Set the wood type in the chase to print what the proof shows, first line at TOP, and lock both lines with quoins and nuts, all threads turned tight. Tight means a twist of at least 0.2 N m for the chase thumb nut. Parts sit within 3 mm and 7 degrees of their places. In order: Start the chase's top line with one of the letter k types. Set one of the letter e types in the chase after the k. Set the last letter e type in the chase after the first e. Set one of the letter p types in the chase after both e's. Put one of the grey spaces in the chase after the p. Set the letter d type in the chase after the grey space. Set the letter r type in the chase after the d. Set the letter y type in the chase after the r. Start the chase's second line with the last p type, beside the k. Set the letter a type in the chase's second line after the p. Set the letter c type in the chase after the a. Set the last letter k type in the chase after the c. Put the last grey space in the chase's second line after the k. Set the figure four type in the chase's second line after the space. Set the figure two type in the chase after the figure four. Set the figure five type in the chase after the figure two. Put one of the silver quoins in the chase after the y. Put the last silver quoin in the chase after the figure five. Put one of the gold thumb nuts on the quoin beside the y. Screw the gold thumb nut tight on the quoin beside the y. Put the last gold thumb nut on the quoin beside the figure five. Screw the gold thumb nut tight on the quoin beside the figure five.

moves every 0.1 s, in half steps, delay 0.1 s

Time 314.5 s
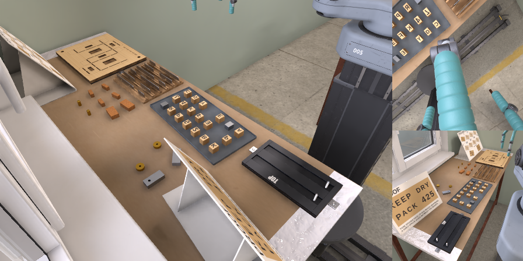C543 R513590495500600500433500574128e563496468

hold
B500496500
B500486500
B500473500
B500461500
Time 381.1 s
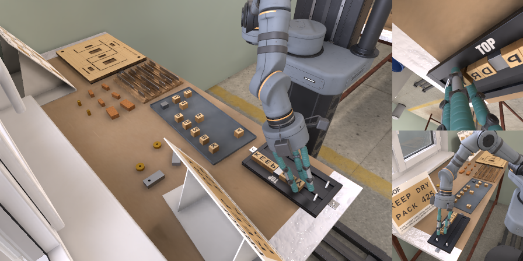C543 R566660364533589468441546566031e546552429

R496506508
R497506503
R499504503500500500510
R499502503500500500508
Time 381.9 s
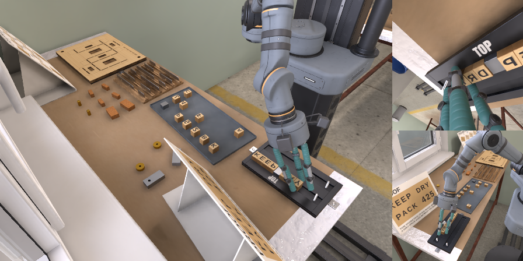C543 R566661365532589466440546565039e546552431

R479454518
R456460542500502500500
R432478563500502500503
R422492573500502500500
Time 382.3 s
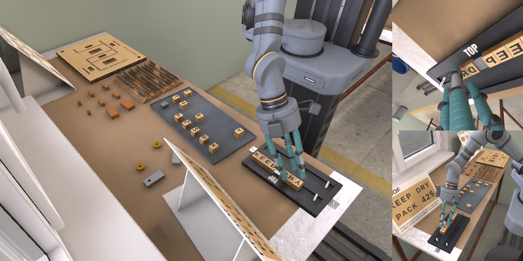C543 R558654372531589466441546566039e543547437

R421500574
R422502571502502499500
R420500572
R420500572500502500500
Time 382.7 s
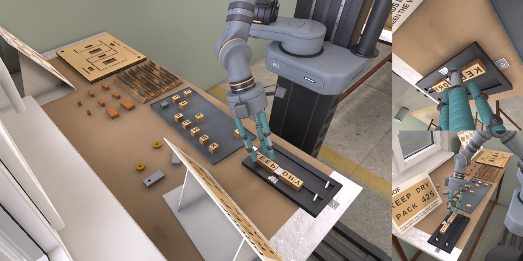C543 R541653388531589465442546567042e535544450

R420502572500502500500
R421502574502504499500
R420502572e463506550
R420500572
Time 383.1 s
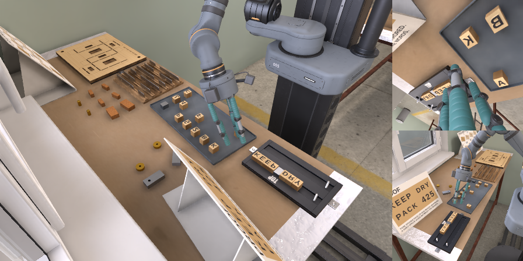C543 R523653404530588464444547568042e526544461

R421500574501502502500
R420500572500504500500
R420502572
R419502570500502500500
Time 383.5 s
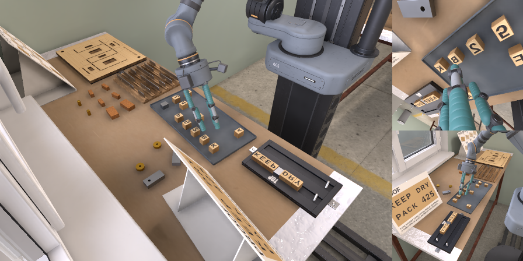C543 R503653422530588463445547569042e515546474

R421502569501504502500
R423502569
R432504563502502499500
R447512547502502499500
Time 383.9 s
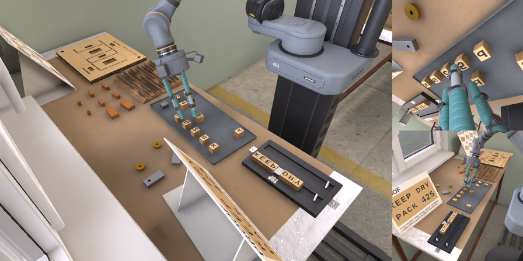C543 R488653436529588463446547570042e508549481

R464520530
R484514514
hold
hold
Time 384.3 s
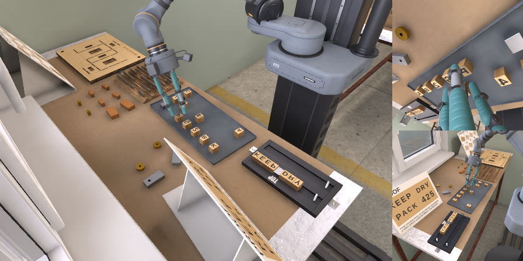C543 R481656441529588463447547570042e502553485

hold
R499518496
R495532493
R496528495e495520498
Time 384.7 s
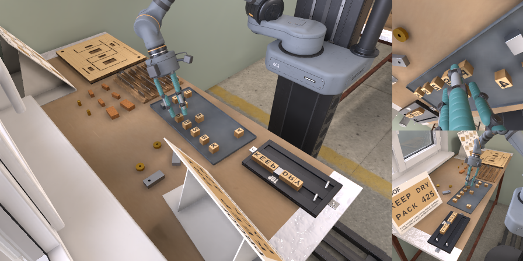C543 R481659441529588463447547570042e502553484

R499518498
R500508500
hold
hold
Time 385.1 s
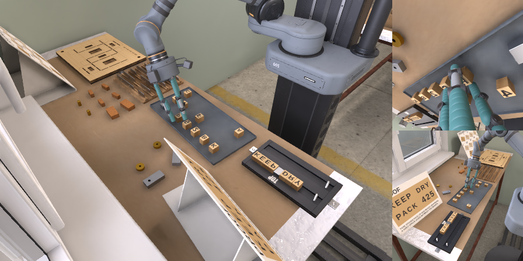C543 R481662440529588463447547570042e501557483

R501500502498500501488
hold
hold
hold
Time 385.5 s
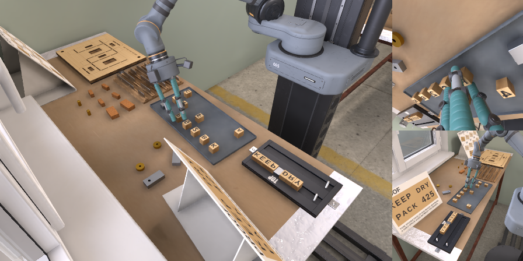C543 R481662441529588462446547570032e501557484

R501494497502500499494
R503468497
R512444493
R543446478501498497500
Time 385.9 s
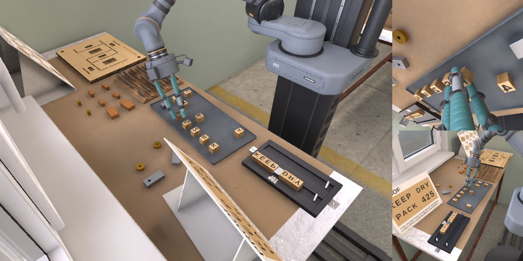C543 R481657440529588463447547570031e502555484

R575464460503498497505
R591482447505498496500
R593494447504496494500
R593500447502496493500
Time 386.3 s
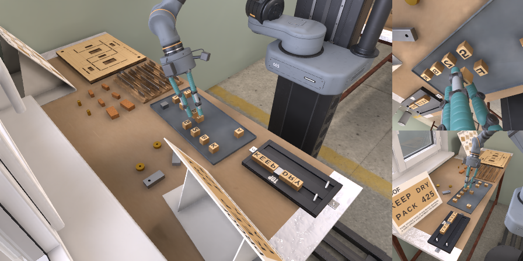C543 R498650431531589466446546571031e512546480

R593500447502496495500
R595500446502496495500e546490468
R593498447502498495500
R594498449502498495500
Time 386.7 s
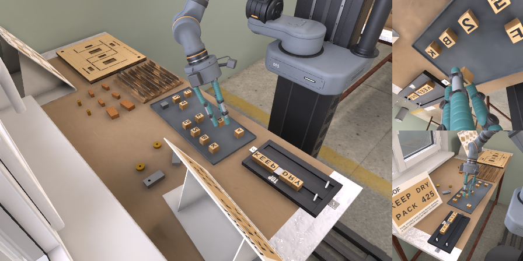C543 R518651419535588469446546571031e521542472

R593500447502496495500
R591500447502496495500
R591500447502498495500
R588506451502498495500
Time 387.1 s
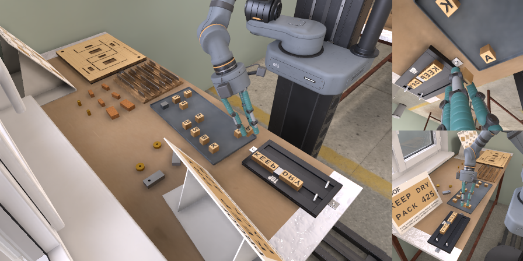C543 R539651408538588472446546571031e530541463

R580512456
R551526471501498497500
R527538486
R508526493
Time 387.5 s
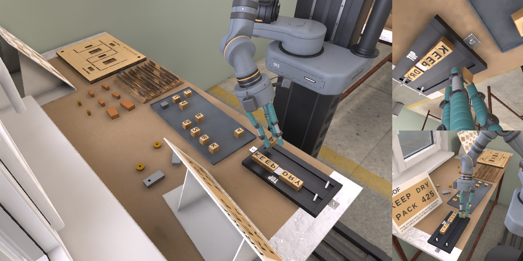C543 R554655399540588474446545571031e537542454

hold
hold
hold
hold
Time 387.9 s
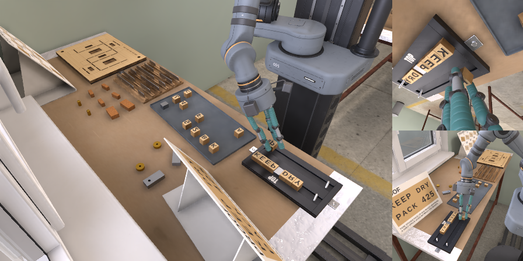C543 R554657399540588474446546571031e537545452

R497506503
R493512505497500499500
R495512504
R497508503498498501500
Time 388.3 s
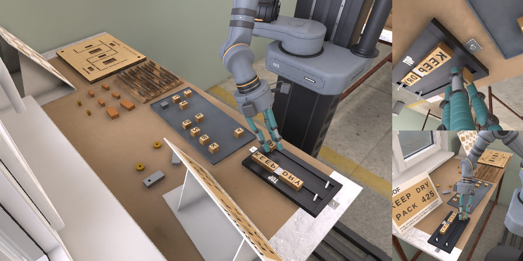C543 R553659400541587473446547570031e536546452

R498504501
R497502499497500503500
R500504500488502513500
R501504504482500520500
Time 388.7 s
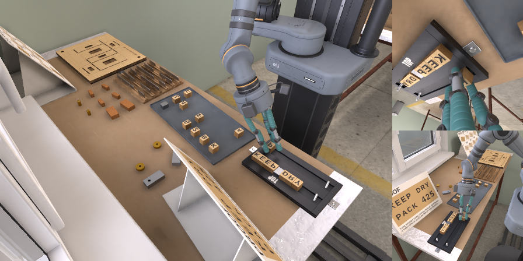C543 R553660400539587471445547569031e536546452

R498504505488500513500
R496506506
R495508504
R497504503500498500510
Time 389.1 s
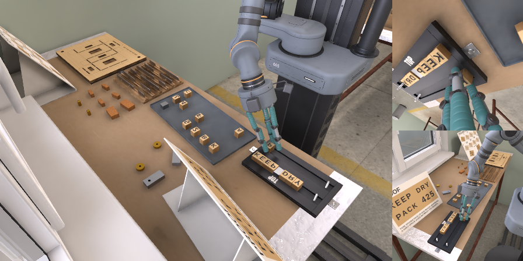C543 R553661401532588465442548566031e541546458

R497502503501500502508
R498502501
hold
R498498501
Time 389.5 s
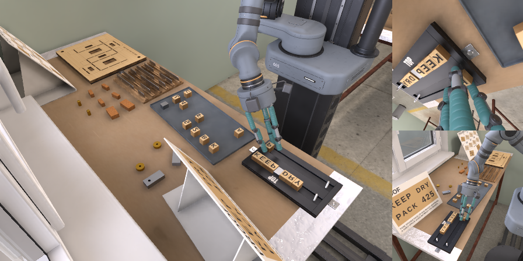C543 R553661401532588465441547566038e541546458

R494476507
R485454516500502500500
R461460538500506500500
R438480557500508500503
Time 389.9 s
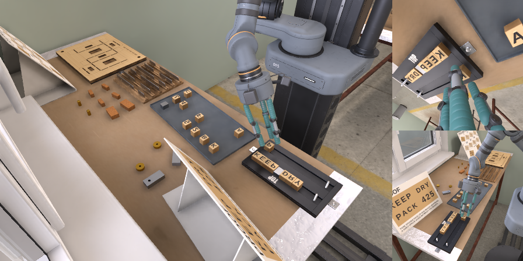C543 R550655404531588464442548566039e541542461

R429494562502506499500
R434502558502506499500
R450514544
R468520529502504499500
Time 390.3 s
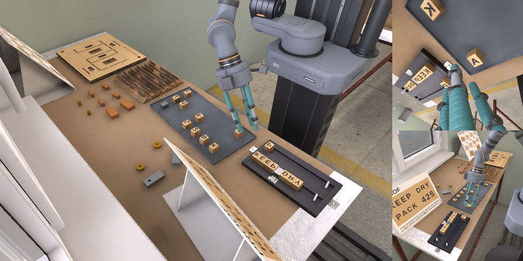C543 R535654417529588463446548569042e535539471

R483514513
hold
R499500503501500502500
R501500502
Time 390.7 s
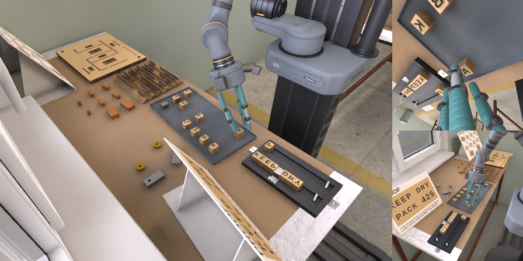C543 R532656420529588463447547570042e532541473

R500504500
R497518497
R494530496e492526490
R497528497
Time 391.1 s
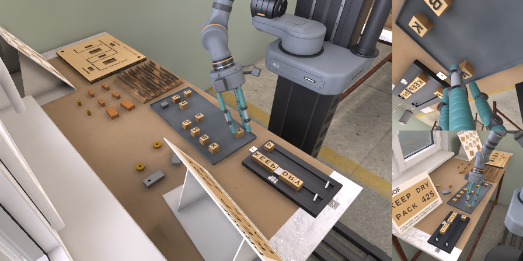C543 R532659419529588463447547571042e531542472

R500518500
R500508500
hold
hold
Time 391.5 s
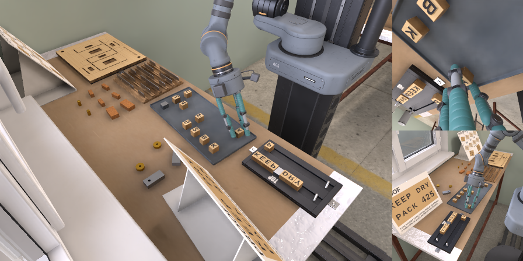C543 R532662419529588463447547570042e530546471

R500500500501500502488
hold
hold
hold
hold
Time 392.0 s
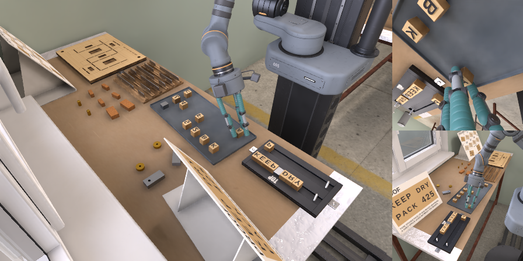C543 R532662419528589463446546571032e531546471

hold
R500496500500500500495
R502470499
R510444492501498497500
R533446469504496494500
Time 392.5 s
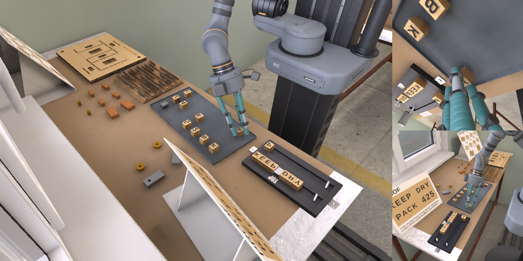C543 R532659419528589463446546571031e532544472

R558464444507494491505
R574482430507494491500
R578496429505494492500
R573506433503494490500
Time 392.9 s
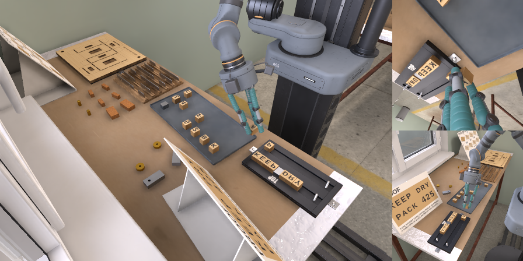C543 R543651409534589468446546571031e536539465

R563514441503494490500
R542528459502496493500
R520536480
R507526495499500498500
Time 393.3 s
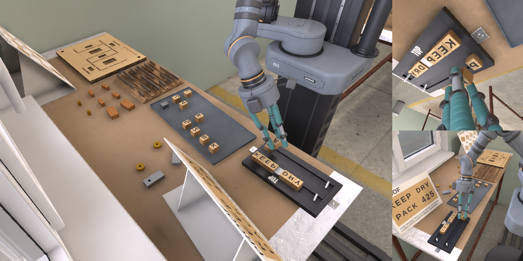C543 R557654396540587473446547570031e538543452

hold
hold
hold
R498504501501498502500
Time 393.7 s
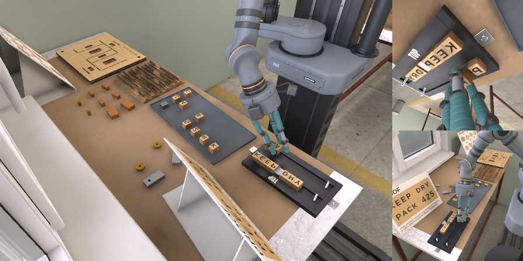C543 R557658396541587473446547570031e538545450

R497510503501496502500
R497510503
R498506501
R497504499499500503500
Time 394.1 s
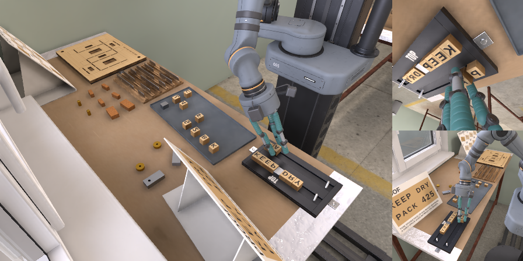C543 R557659396541587474445547569031e538546449

R497502499498500505500
R501504502490500512500
R501504504483500519500
R499504504488500513500
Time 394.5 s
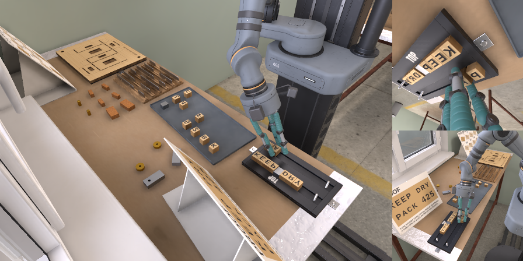C543 R557660396537588471443546568031e540546451

R496506506
R495508504
R497504503500500500510
R499502503499500503508
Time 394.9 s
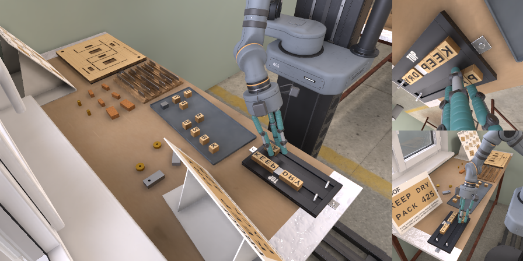C543 R557661397532588466440547565031e543546454

hold
R500502500
R498498501
R494476507
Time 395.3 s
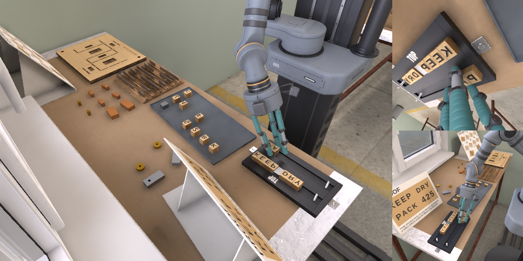C543 R556661398531589466440546565038e543546455

R487456517
R466460542502502499500
R447478564502502499503
R438492574499502498500
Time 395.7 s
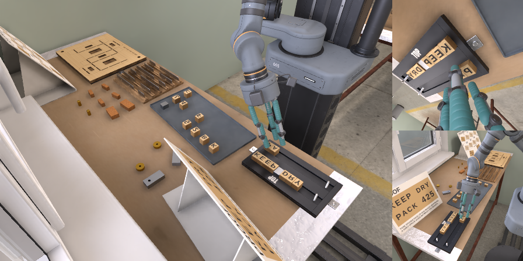C543 R553654402531589466440546565039e542540461

R435498577500502500500
R436502577502502499500e475498554
R436502577502502499500
R435502577502504499500
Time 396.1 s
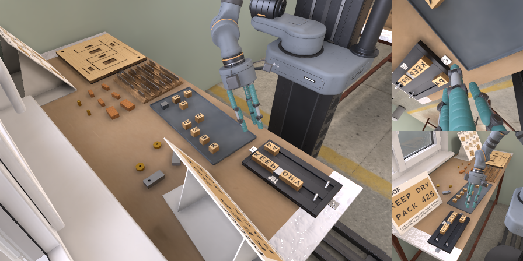C543 R538653419531588465442547566042e536539473

R433502578
R435502577501502502500
R436500575501502502500
R436500577502502499500
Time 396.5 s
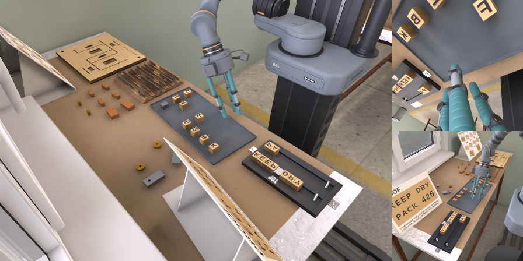C543 R524653436530588464443547567042e529539484

R435502577502502499500
R434502575503504501500
R436502575
R435502577
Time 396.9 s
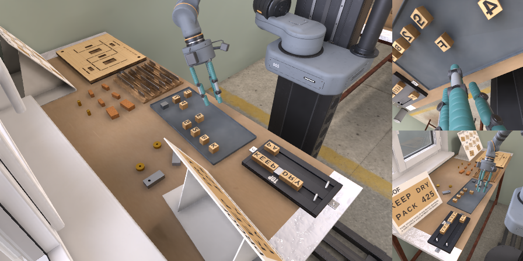C543 R509653453529588463445547569042e522541494

R436502575500502500500
R440502569500504500500
R444504563
R458512547503502501500
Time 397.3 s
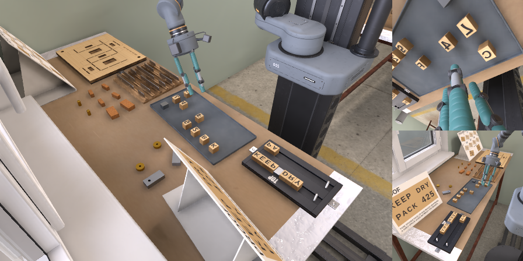C543 R495653470529588462446547570042e515545504

R471518532
R487514516
hold
hold
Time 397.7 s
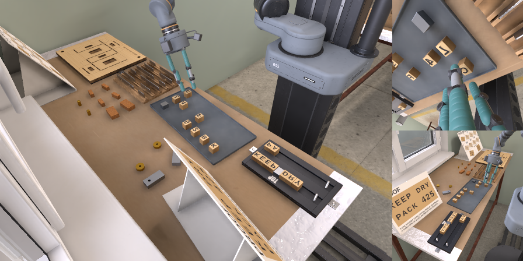C543 R489656477529588463447547570042e510548508

hold
R496506495
R493512494499500498500
R494518496
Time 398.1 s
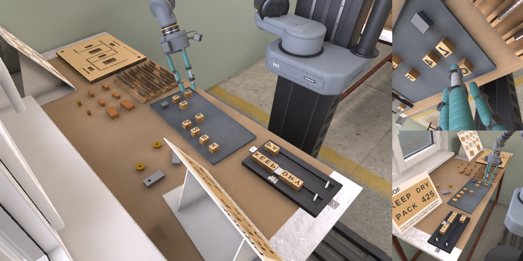C543 R489656477528589463446546571042e510549508

R497524499
R499522498
R500516500
R500508500
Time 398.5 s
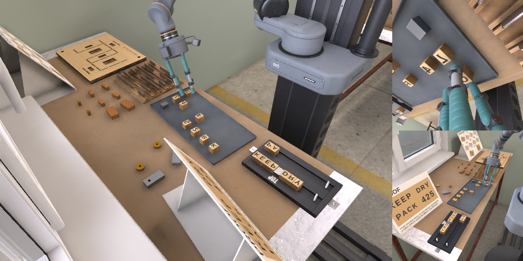C543 R488661476529588463447547570042e507552507

hold
hold
R500500500500500500488
hold
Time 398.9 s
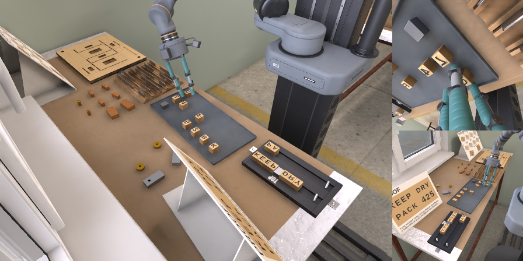C543 R488662476529588463447547570042e506552507

hold
hold
R500496500500500500494
R503472497
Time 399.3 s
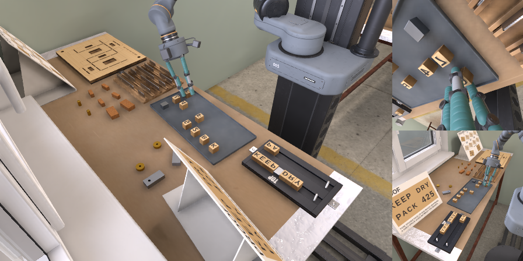C543 R488662476529588463447547570031e506552507

R509446490
R529446468502498499500
R550462443503496497505
R560482427502498495500
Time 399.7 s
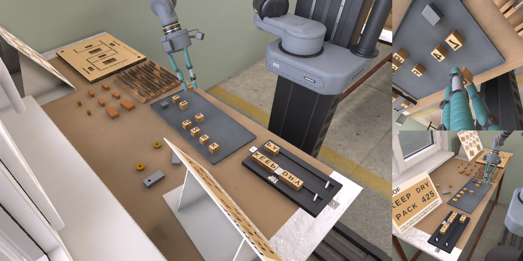C543 R492652472529589464446546570031e512546505

R565494423502498495500
R566500425
R565500423501498496500
R565498423501498496500e526492454
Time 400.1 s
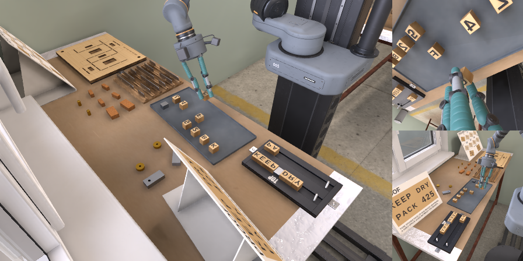C543 R508651452532588466447546571031e520539492

R565500423501496497500e530492453
R566500425501498497500e530496455
R566498425501498496500e525498452
R564498423
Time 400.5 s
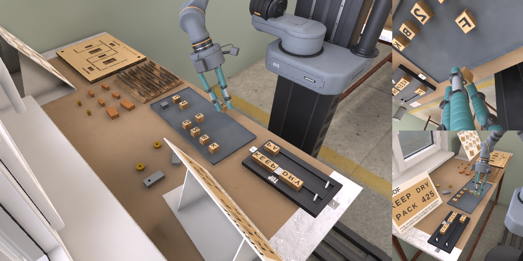C543 R521651438534589469446546571031e525539484

R565500421501498497500
R565500423501498497500
R564500423501498497500
R564498425501498496500
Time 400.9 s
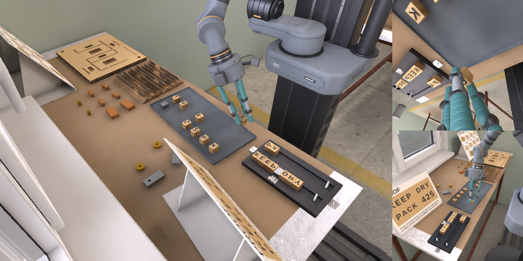C543 R538651418537588471446546570031e532538469

R565498423501498496500
R564500423
R564502423501498497500
R561506429
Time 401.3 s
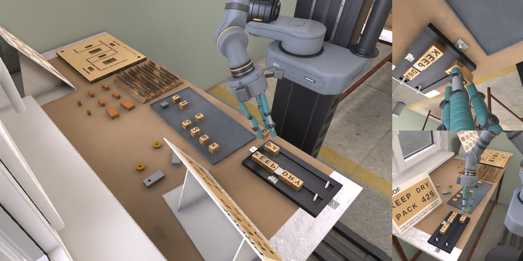C543 R551651404539588472446546570031e536539460

R554514438499498498500
R536526459499500498500
R516536479499500498500
R502524493
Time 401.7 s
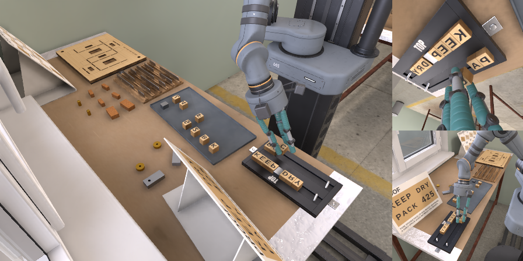C543 R561655392541588474446546570031e540543447

hold
hold
hold
hold
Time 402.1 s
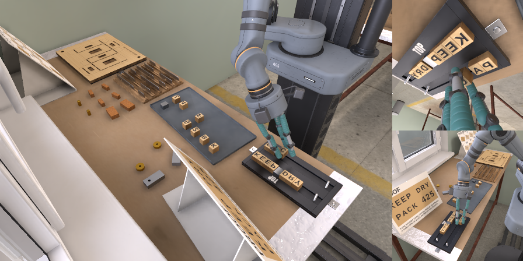C543 R561657392541587473446547570031e540545446

R499504503501500502500
R499508503501498504500
R499510503
R498508501
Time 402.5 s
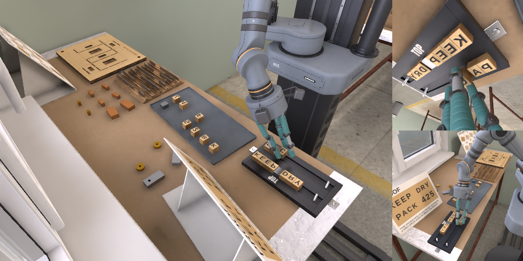C543 R561659392540588474445545570031e540545445

R498504501
R498502501498500505500
R500504500488500513500
R501504504483500519500
